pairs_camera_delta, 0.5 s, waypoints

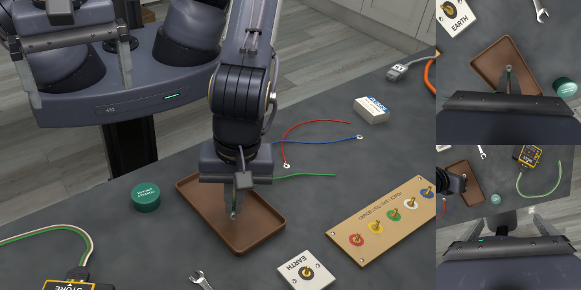R -184 -77 562, -1 76 65, -91 26 -31, 110. L 26 100 695, -1 76 66, -100 -3 2, 5. Camera 567, 1 -76 -65

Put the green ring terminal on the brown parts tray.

R: position x=+0 y=-1 z=+0 | L: position x=-1 y=+16 z=+14 rotation rx=-0.1 ry=+0.1 rz=+0.1 grip=-4
